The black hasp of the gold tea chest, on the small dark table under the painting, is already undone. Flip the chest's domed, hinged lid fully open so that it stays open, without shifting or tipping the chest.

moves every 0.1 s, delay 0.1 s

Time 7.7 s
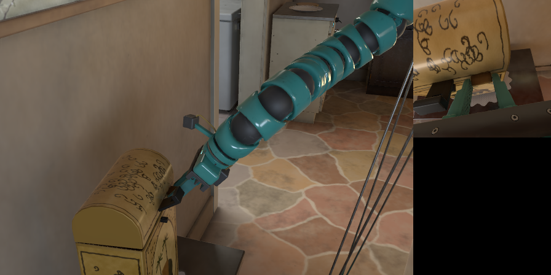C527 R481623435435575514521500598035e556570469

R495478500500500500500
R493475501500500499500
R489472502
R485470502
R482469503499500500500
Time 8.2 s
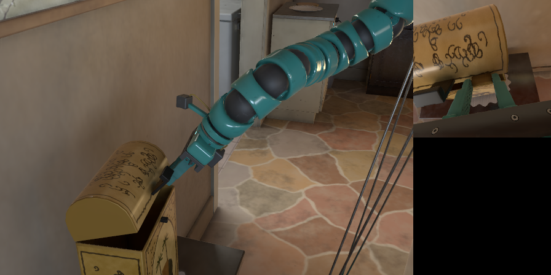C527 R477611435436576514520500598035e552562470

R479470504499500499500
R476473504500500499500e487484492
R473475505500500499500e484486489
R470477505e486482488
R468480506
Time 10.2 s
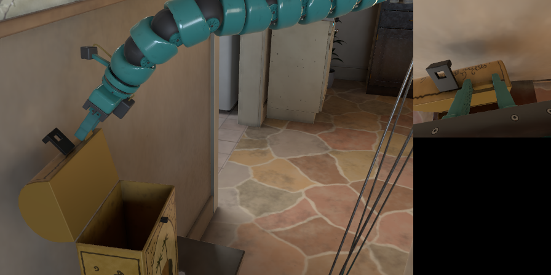C527 R435593444440579513520500598035e526533455

hold
hold
hold
hold
hold
hold
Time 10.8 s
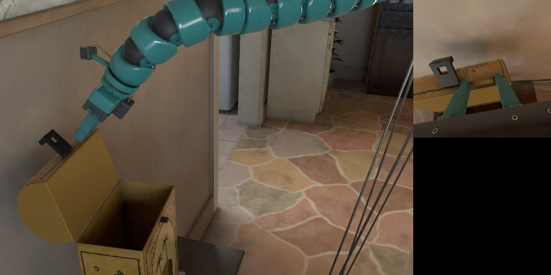C527 R435593444440579513520500598044e525533455

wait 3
R502498500
R503496500
R508491499
R514486498500500501540e516499497
R523480497500500502540e525503498
R532475495501500502540
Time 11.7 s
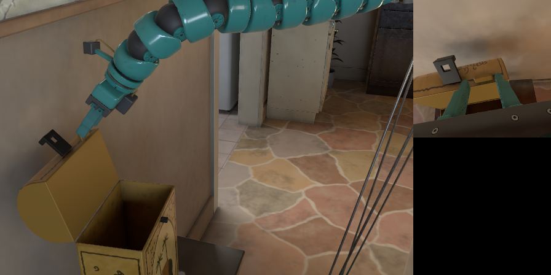C527 R439589443439578512520500598044e532533454

R538473493501500503540
R541478493501501503540
R536484494501501502530
R528489495501500502500
R521492496e505508515
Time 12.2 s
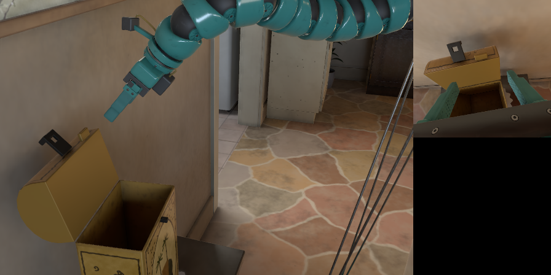C527 R458577439435575513520500598092e547538460

R517497497e498509513
R511499499
R505500500500501500500
hold
hold
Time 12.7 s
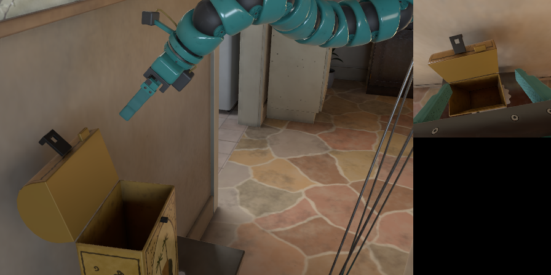C527 R464576438434574513520500598110e547541464

hold
hold
hold
R501499502
hold
hold
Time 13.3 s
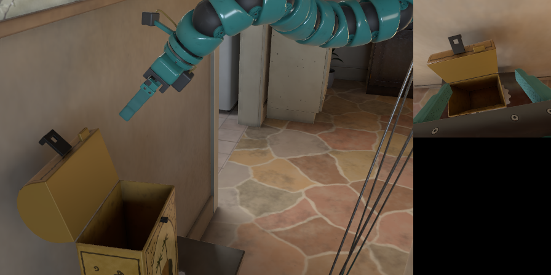C527 R463576438434574514521500598110e546541465

hold
hold
hold
hold
hold
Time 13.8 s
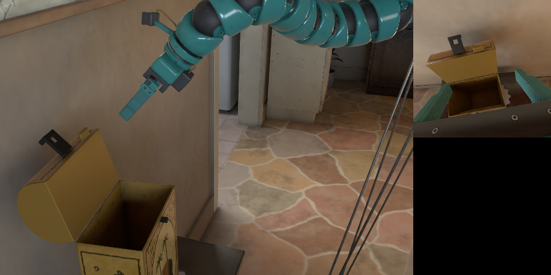C527 R463576438434574514521500598110e546541465

hold
hold
hold
hold
hold
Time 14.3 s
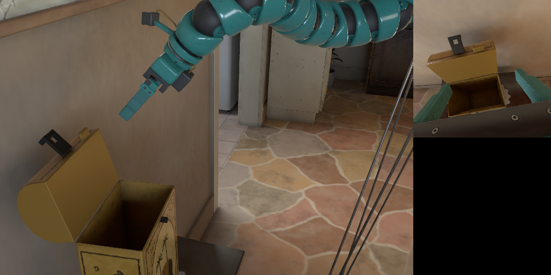C527 R463576438434574514521500598110e546541465

done
